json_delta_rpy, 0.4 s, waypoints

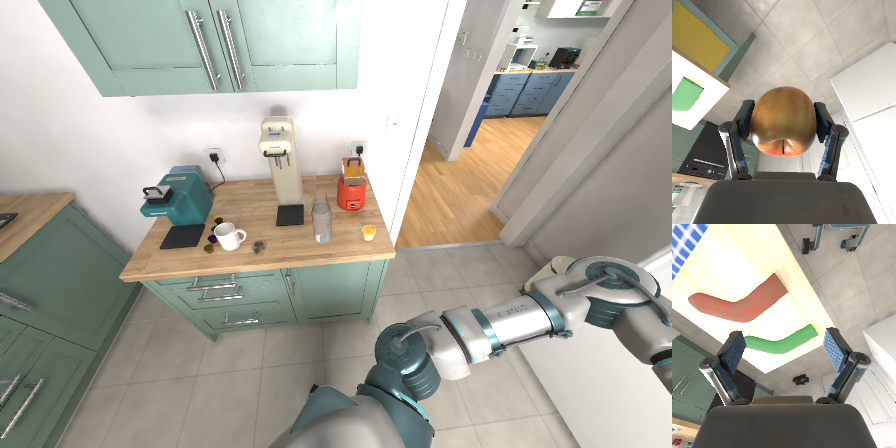R 353 -387 418, -1 0 -100, 0 100 0, 96. L 439 140 402, 19 -3 -98, 15 99 0, 72. Base. Head 119 46. Camera -28 63 928, -34 61 -71, 87 49 0

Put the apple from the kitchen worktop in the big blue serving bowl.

{"right": {"position": {"x": -0.5, "y": 1.4, "z": 0.0}, "rotation": {"roll": 0.0, "pitch": -0.3, "yaw": 0.0}}, "left": {"position": {"x": -0.5, "y": 1.5, "z": 0.8}, "rotation": {"roll": -0.1, "pitch": -0.1, "yaw": 0.0}, "grip": 0.65}, "base": {"forward": 80.0, "left": 56.4, "turn_left": 14.6}, "head": {"pan": -0.3, "tilt": 0.1}}
